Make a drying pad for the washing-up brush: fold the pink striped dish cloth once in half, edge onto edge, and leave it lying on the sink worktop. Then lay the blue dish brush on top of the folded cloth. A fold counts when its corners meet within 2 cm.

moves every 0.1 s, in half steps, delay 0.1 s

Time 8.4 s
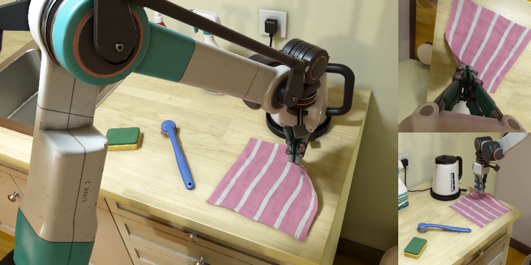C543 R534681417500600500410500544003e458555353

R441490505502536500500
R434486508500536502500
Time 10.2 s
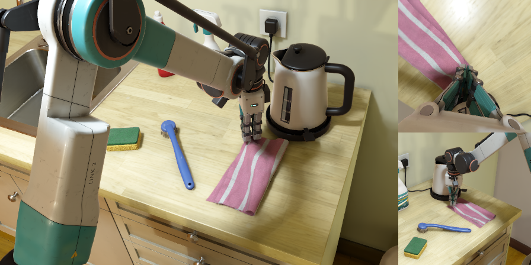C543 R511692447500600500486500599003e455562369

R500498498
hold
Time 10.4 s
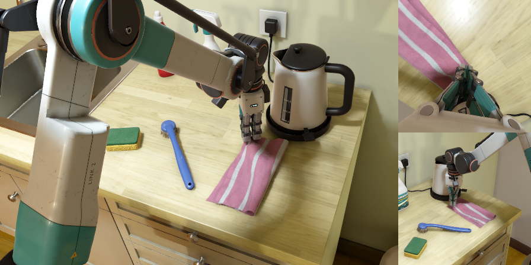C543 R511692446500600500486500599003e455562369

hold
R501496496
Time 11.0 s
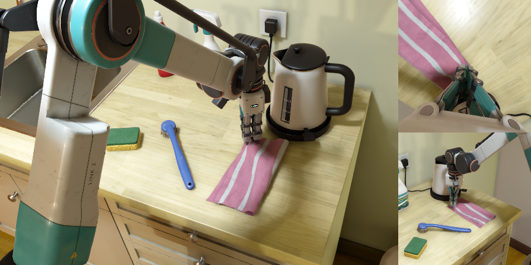C543 R511692446500600500486500599003e455562369

hold
R500498498500500500537
hold
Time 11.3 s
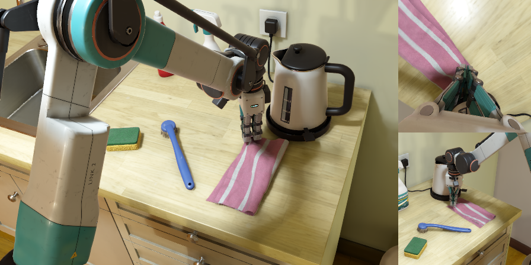C543 R512692446500600500486500599003e455562369

hold
hold
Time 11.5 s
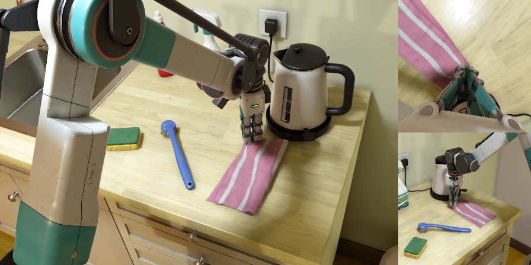C543 R512692446500600500486500599014e456562369

hold
hold
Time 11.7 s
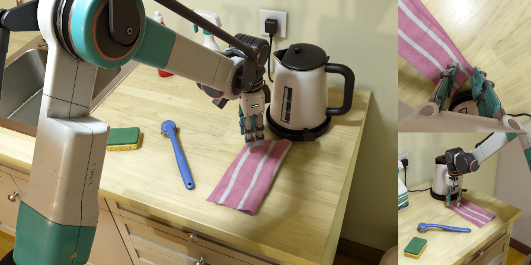C543 R512692446500600500486500599040e456562369

R496504501
R486516510
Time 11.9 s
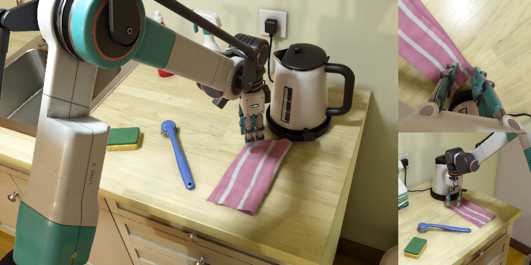C543 R511692446500600500486500599040e456562369

R484524514
R490522511
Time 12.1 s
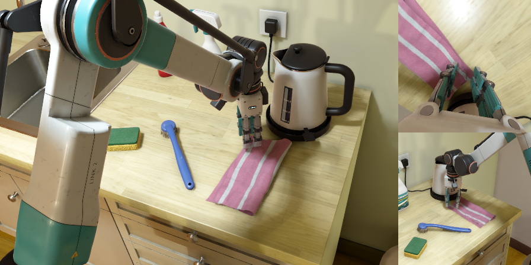C543 R510695448500600500486500599040e456563371

R494514515
R494506527
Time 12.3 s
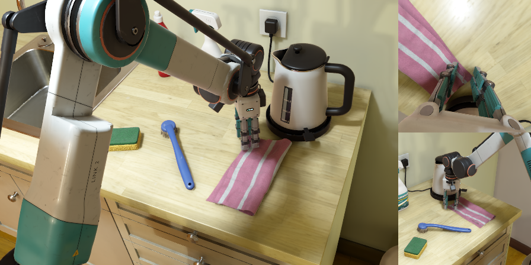C543 R509697449500600500486500599040e456564373

R490500537
R490498539
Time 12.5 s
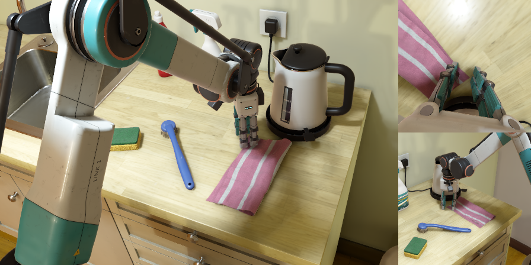C543 R508698453500600500486500599040e456566375

R491500529
R496506514
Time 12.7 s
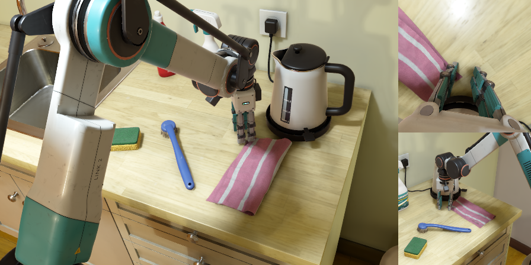C543 R507698458500600500486500599040e456567377

R499494504
R500466500
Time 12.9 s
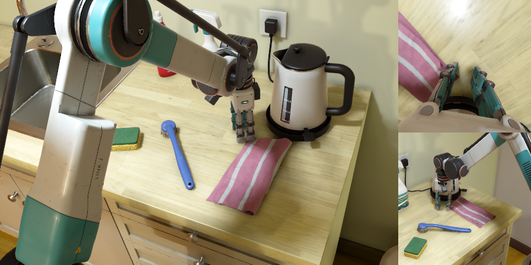C543 R507699459500600499486501599040e456568378

R503444492502500500510
R509424483
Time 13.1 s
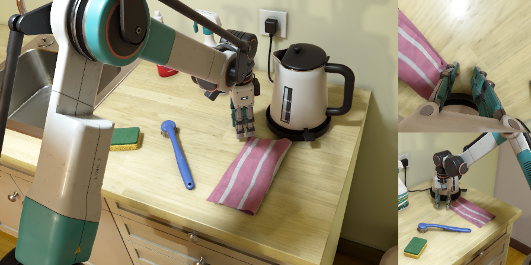C543 R507694459500600500486500599040e456567377

R518418475
R526420466
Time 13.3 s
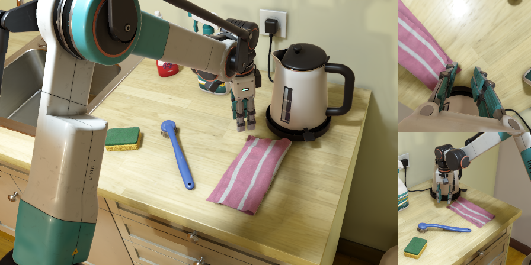C543 R508686457500600500486500599046e454563373

R526432466
R521444469
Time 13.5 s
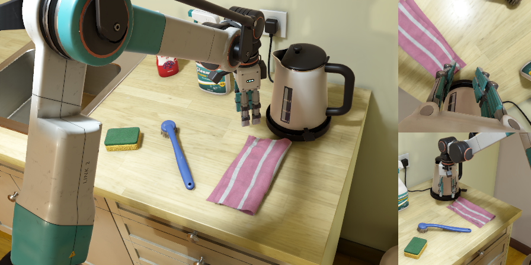C543 R511677454500600500486500599050e452560368

R514462478
R506482489
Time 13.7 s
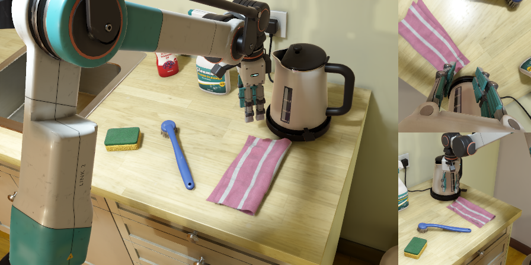C543 R513672451500600500486500599050e451557364

hold
hold
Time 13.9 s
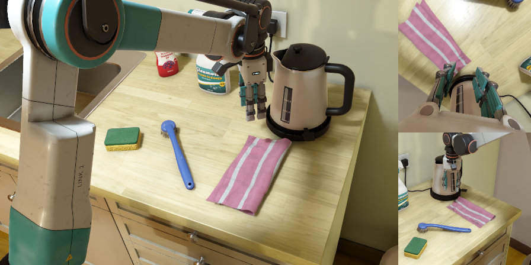C543 R513671450500600500486500599050e451557363

hold
R500516498500498500492
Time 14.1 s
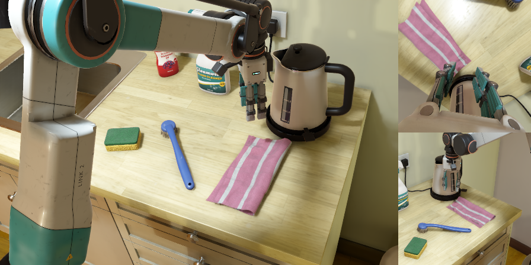C543 R513671450500600500486500599050e451557363

R502536498500494500500
R502552498500492500500
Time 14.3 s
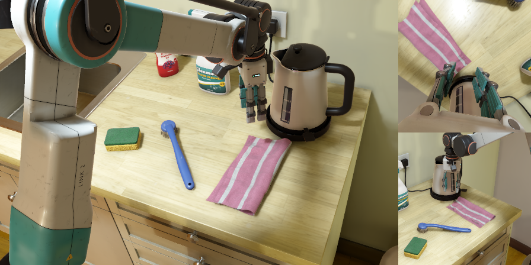C543 R513674450500600500484500599050e451557363

R502558498500492500500
R502558498500492500500
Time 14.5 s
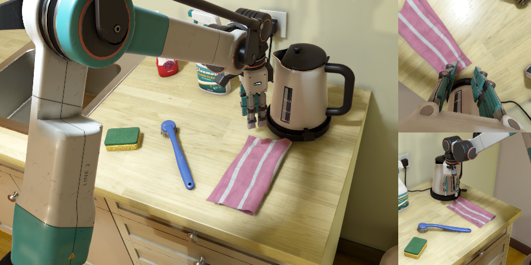C543 R514681450500600500481500598042e453559366

R503554496500494500500
R501550496500496500500
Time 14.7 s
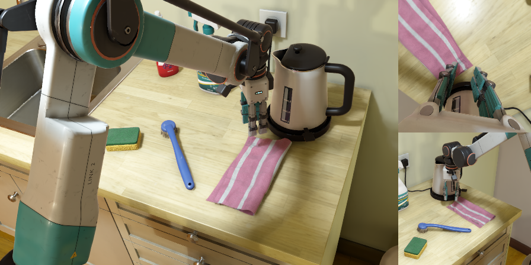C543 R514686451500600500479500598042e455561369

R500546498
R500538498
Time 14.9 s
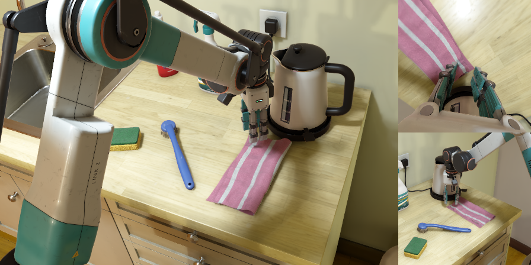C543 R514693450500600500477500597042e457564371

R500528498
R500512498
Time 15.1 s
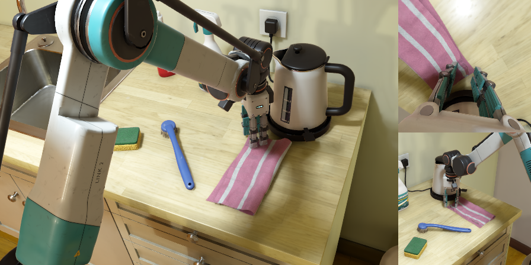C543 R514697450500600500477500597042e459566374

R500502498
hold
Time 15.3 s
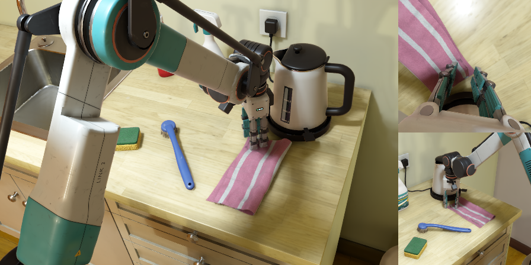C543 R514699451500600500477500597042e459567374

hold
R502496490500500500490
R503496482500500500490
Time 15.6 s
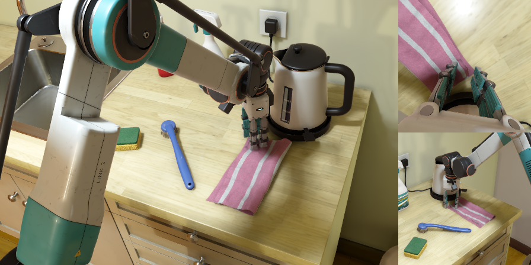C543 R514699451500600500477500597042e459567375

R505496481502500500490
R504498485502500500490
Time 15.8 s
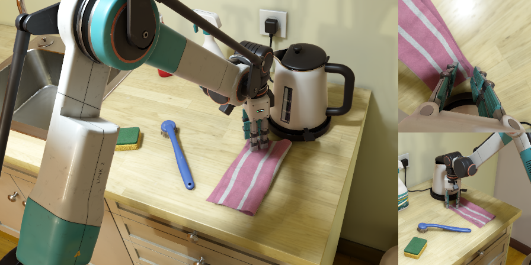C543 R515698448500600500477500597034e459566374

R502500486500500500490
R502500486500500500490
